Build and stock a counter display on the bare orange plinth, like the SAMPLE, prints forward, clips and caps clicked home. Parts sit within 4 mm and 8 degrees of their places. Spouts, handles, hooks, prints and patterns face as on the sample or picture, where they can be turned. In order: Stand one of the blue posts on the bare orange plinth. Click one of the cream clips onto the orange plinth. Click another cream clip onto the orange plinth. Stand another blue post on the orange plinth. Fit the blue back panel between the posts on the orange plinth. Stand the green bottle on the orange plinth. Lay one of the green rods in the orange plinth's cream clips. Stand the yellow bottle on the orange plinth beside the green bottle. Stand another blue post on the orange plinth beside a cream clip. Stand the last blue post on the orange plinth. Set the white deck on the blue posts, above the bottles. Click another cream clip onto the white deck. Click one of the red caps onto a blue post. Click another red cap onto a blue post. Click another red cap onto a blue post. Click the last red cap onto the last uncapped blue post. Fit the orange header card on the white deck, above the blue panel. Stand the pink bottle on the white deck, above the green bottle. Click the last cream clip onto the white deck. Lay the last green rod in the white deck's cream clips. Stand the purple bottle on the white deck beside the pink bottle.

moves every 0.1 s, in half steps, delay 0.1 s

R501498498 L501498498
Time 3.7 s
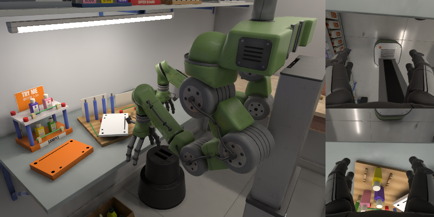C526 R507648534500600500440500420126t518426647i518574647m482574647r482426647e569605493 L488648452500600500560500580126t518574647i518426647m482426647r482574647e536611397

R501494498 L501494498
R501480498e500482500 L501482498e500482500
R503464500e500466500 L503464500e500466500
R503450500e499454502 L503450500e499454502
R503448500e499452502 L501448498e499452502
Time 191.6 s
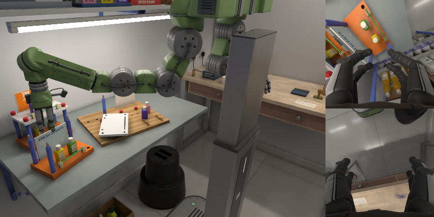C526 R664638621500600500440500580126t518426647i518574647m482574647r482426647e607594573 L397616454500600500535500406033t519525647i518476646m482475646r482524646e471575470

L527492626501534498500
L527494626501534498500
L527498626501534498500
L527500626501534498500
L527500626503534500500
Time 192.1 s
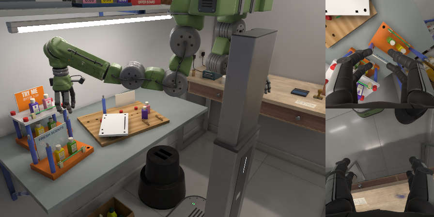C526 R664638621500600500440500580126t518426647i518574647m482574647r482426647e607594573 L404614488500600499505499400033t519525647i518476646m482475646r482524646e477576485

L527502623503534500500
L530504623502536501500
L528504625502536501500
L527508623502534501500
L527514623503534500500
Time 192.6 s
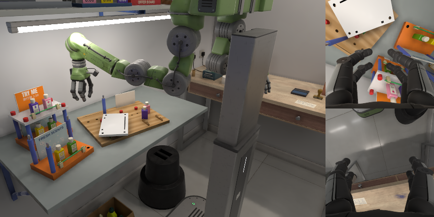C526 R664638622500600500440500580126t518426647i518574647m482574647r482426647e607594573 L411615522500600499472499404033t519525647i518476646m482475646r482524646e480577498

L528518622503534500500
L524524617502532501500
L523528613502530501500
L519530590503524500500
L513532565503518500500
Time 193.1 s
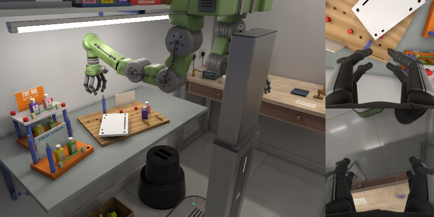C526 R664638622500600500440500580126t518426647i518574647m482574647r482426647e607594573 L418622554500600499445499416033t519525647i518476646m482475646r482524646e479579513

L507536533502510501500
L503542510502504501500
L501548498
L498546496
L500528497
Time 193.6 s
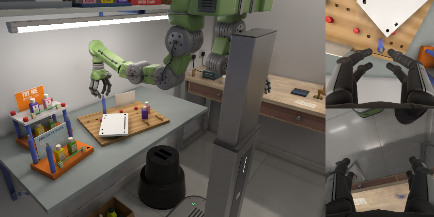C526 R664638622500600500440500580126t518426647i518574647m482574647r482426647e607594573 L419633561500600500440500420033t519525647i518476646m482475646r482524646e479586515

L500508497
hold
hold
hold
hold
L499500494
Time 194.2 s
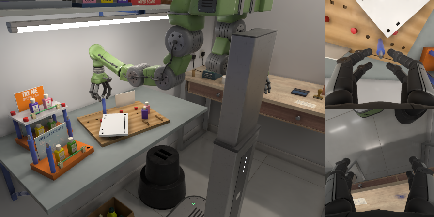C526 R664638622500600500440500580126t518426647i518574647m482574647r482426647e607594573 L419635561500600500440500420033t519525647i518476646m482475646r482524646e479586515

hold
L501498496
hold
hold
hold
L501520496500502500500t500499500r500499500
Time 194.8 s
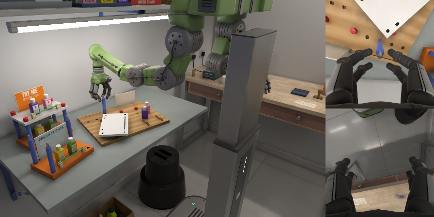C526 R664638622500600500440500580126t518426647i518574647m482574647r482426647e607594573 L419635561500600500440500420033t519525647i518476646m482475646r482524646e479586515

L501542496t500494498i500507498m500507498r500493498
L501556496t500498500i500501500m500501500r500498500
L500560497t500497499i500504499m500504499r500495499
L501558498t500492498i500511497m500511497r500489497
L501548498t500499500i500501500m500501500r500499500
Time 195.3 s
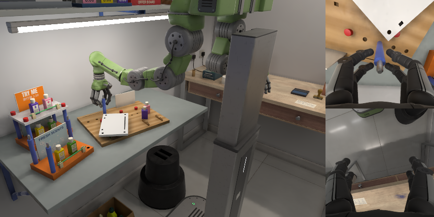C526 R664638622500600500440500580126t518426647i518574647m482574647r482426647e607594573 L419648560500600499440500420026t519521646i518479645m482479645r482520646e480592514

L501526498t500502501i500497501m500498501r500504501
Lt500506502i500493503m500494503
Lt500503501i500496502
hold
Lt500497500i500503500m500503500r500498501
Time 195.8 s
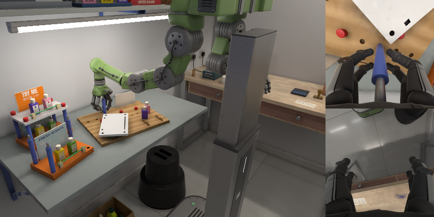C526 R664638622500600500440500580126t518426647i518574647m482574647r482426647e607594573 L419653560500600500440500420028t519522647i518478647m482478647r482522646e481594514

Lt500491500i500509500m500506500r500492501
Lt500492500i500506500r500490500
Li500506500m500506500r500494500
Lt499500500i500501500m500506500r500495500
Lt500494497i500510496m500508497r500493497
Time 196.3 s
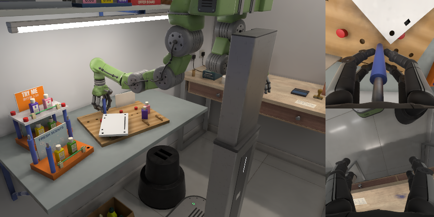C526 R664638622500600500440500580126t518426647i518574647m482574647r482426647e607594573 L419653560500600500440500420016t519515647i518483647m482485647r482514647e481594514

Lt500484493i500523489m500519490r500480490
Lt500477489i500532483m500527484r500472484
Lt500479490i500529485m500520489r500479488
Lr500482490
Lt500481491i500528486m500517491r500483491
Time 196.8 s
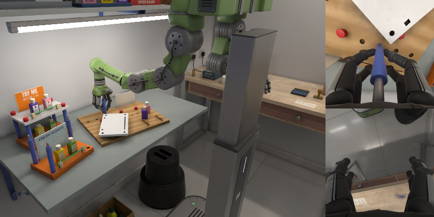C526 R664638622500600500440500580126t518426647i518574647m482574647r482426647e607594573 L419653560500600500440500420012t519513646i518485646m482494643r482504643e481594514

Lt500482492i500527487m500516492r500484492
hold
L500496497t500483492i500526488m500515493r500485492
L500478497
L501458496i500525489m500514493r500486493
L500440490500504500500t500484493
L500434480500508500500i500524489r500487493
L502440464500514500500m500513493
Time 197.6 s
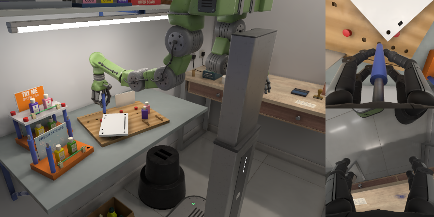C526 R664638622500600500440500580126t518426647i518574647m482574647r482426647e607594573 L419641559499600500437500422012t519513646i518485647m482494643r482505643e481590513

L503450447500520500500
L505464424500526500500t500485493i500523490m500512494r500488494
L505478404499532502500
L507494388499536502500
L509504376499538502500
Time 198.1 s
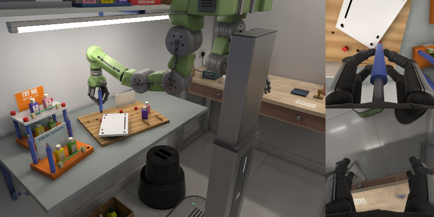C526 R664638622500600500440500580126t518426647i518574647m482574647r482426647e607594573 L420633538498600501420499440013t519513646i518485647m482494643r482505643e487590501

L506512369499538502500
L505516368497540500500
L502516371497540498500
L500516372497540498500
L498516373497540498500
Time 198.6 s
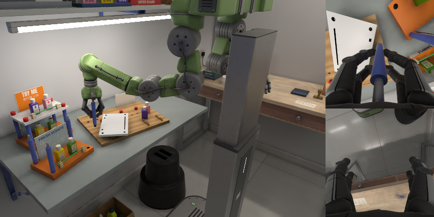C526 R664638621500600500440500580126t518426647i518574647m482574647r482426647e607594573 L421637504498600501404498472013t519513646i518485647m482494643r482505643e495592487

Re500502500 L498518383497538498500e511488466
L497520405497530498500
L499520432498522499500
L502526461498512499500
L502528484498506499500
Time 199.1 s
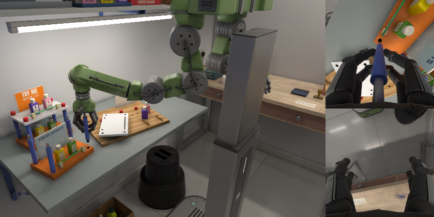C526 R664638621500600500440500580126t518426647i518574647m482574647r482426647e607594573 L421642483500600501400500497013t519513646i518485647m482494643r482505643e497591480

L501518496
L500506500499500502500
hold
L501498498
hold
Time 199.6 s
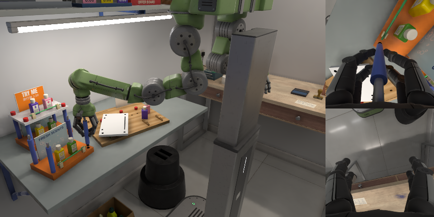C526 R664638621500600500440500580126t518426647i518574647m482574647r482426647e607594573 L421645482500600500400500497013t519513646i518485647m482494643r482505643e497592480

hold
L500504497501500498500
L497508498
L498510499503500500500
L501512498
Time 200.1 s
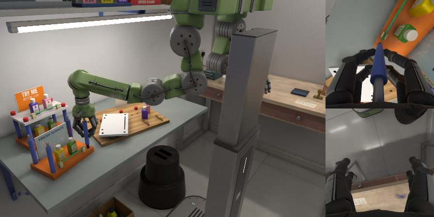C526 R664638621500600500440500580126t518426647i518574647m482574647r482426647e607594573 L420646482500600501400500498013t519513646i518485647m482494643r482505643e496593480

L501512498
L501510498
L503510500500500500500
L506512499
L504512498500500497500
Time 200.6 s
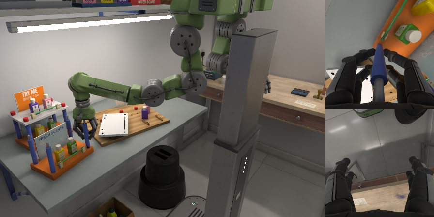C526 R664638621500600500440500580126t518426647i518574647m482574647r482426647e607594573 L421648482500600501400500497012t519513646i518485646m482494643r482505643e497594480

hold
Lt500484493i499523489r500487493
Li499524489m500513493
L504510498t500488495i499518492m500510495r500490495
L506516499t500496498i500506498m500503498r500497498
L507522500501500496500t500501500i500499500m500499500r500501500
